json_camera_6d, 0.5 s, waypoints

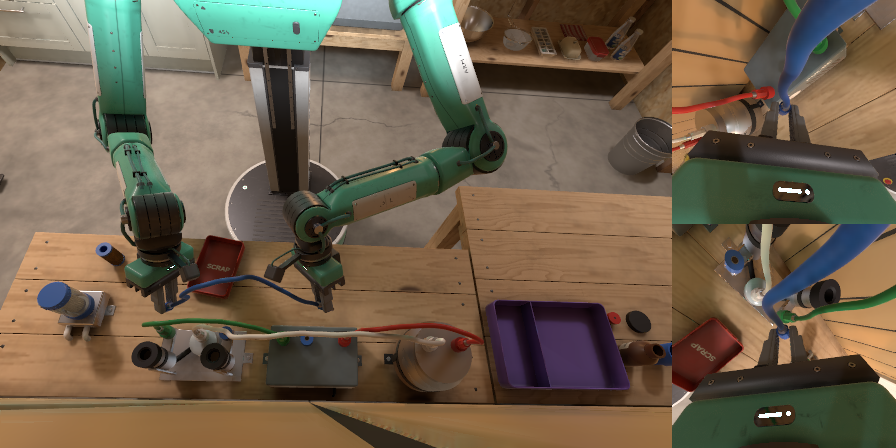R -337 156 690, -19 82 54, -46 41 -79, 16. L -25 159 710, 12 83 55, -58 -39 71, 16. Base. Camera 880, 7 -45 -89
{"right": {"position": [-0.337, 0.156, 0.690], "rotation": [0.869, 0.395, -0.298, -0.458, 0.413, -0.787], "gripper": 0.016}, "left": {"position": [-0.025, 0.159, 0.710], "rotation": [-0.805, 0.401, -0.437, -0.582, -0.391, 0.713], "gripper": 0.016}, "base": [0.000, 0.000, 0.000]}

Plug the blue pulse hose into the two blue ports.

{"right": {"position": [-0.272, 0.177, 0.682], "rotation": [0.723, 0.323, -0.610, -0.690, 0.370, -0.622], "gripper": 0.000}, "left": {"position": [-0.042, 0.188, 0.690], "rotation": [-0.639, 0.311, -0.704, -0.762, -0.387, 0.520], "gripper": 0.000}, "base": [0.000, 0.000, 0.000]}
